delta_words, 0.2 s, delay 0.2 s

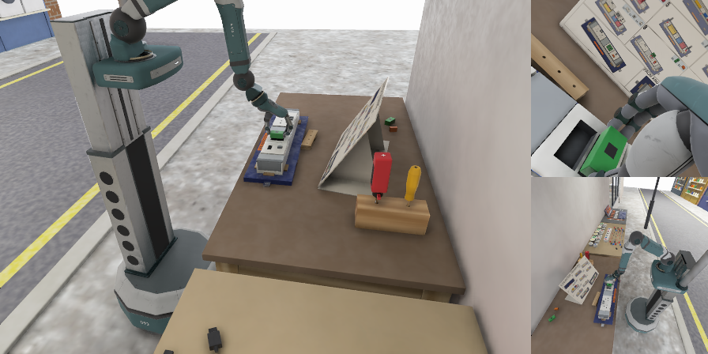R 30 587 1223, 1 100 6, 98 0 -20, 46, tips 16 12 125, 24 73 126, 6 73 125. Base. Camera 688, -2 54 84, 100 3 0

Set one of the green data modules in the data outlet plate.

R right 1 down 8 tipaway 0 close 15t499507499i499497500m500497499
